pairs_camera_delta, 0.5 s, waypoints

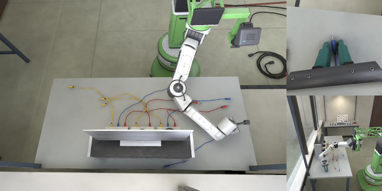R 579 193 1157, 58 14 80, 31 87 -38, 23. Base. Camera 1181, -4 -39 -92

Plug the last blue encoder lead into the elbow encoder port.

position x=+0 y=+0 z=+0 rotation rx=-0.3 ry=+0.4 rz=-0.1 grip=-23 | base forward=+0 left=+0 turn_left=+0.0
